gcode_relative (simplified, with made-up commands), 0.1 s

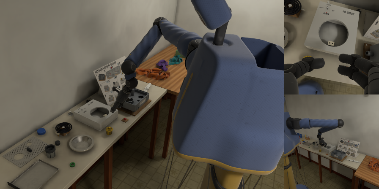R 536 -428 152, 41 -17 -90, -26 -96 7, 31, tips 0 -28 159, 15 26 160, -15 26 160. Base. Camera 266 954 1108, 6 -86 -51, -99 -11 8

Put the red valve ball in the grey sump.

G91 G1 X-16.2 Y-16.0 Z-12.8 A2.5 B5.4 C-1.8 S30.9
